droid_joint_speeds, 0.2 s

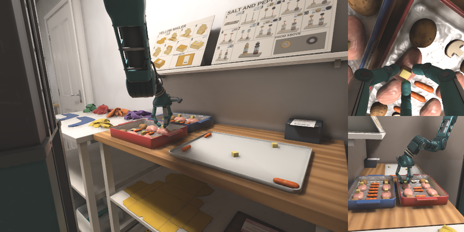R joints -64 28 73 -28 -73 -134, 345 436 55, 0 0 -100, -94 -35 0, 27, tips 0 -22 152, 19 11 152, -19 11 153. Torso joints 777. Base. Camera -15 -389 270, 45 87 -19, 88 -46 -5

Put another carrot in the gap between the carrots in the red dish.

[0.06, 0.02, 0.34, -0.10, -0.48, 0.17, 0.75, 0.000, -0.030, 0.000, 0.026, 0.016, 0.000, -0.024, 0.015, 0.000, 0.000, 0.000, 0.000, 0.00]
